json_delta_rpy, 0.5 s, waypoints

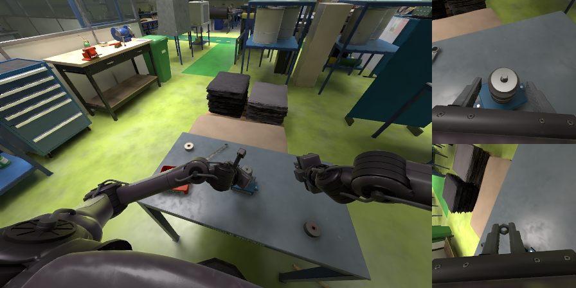R 521 -182 205, 72 7 -69, -58 -47 -66, 15. L 497 2 123, 65 -34 -68, -47 -88 0, 76. Base. Camera 133 22 647, 67 20 -72, 29 -96 0

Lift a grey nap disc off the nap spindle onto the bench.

{"right": {"position": {"x": 0.2, "y": -0.1, "z": 0.0}, "grip": 0.00}, "left": {"position": {"x": 6.2, "y": -3.1, "z": -4.4}, "rotation": {"roll": -0.1, "pitch": -0.2, "yaw": 0.1}, "grip": 0.43}, "base": {"forward": -0.7, "left": -0.5, "turn_left": 0.0}}
